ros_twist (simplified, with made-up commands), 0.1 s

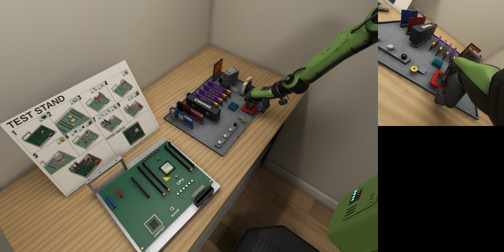R 496 -354 20, 2 3 -100, 100 2 2, 9, tips 17 30 107, 18 64 108, 6 43 74, -10 40 66. Base. Camera 292 343 730, 40 -48 -78, -77 -64 0

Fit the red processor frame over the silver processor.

twist: {linear: {x: -0.001, y: 0.003, z: -0.015}, angular: {x: -0.08, y: 0.01, z: -0.01}}
gripper: {position: 0.009}
thumb: {thumb_x: 0.000, thumb_y: 0.000, thumb_z: 0.000}
index: {index_x: 0.000, index_y: 0.000, index_z: 0.000}
middle: {middle_x: 0.000, middle_y: 0.000, middle_z: 0.000}
ring: {ring_x: 0.000, ring_y: 0.000, ring_z: 0.000}
cmd_vel: {linear: {x: 0.000, y: 0.000}, angular: {z: 0.00}}
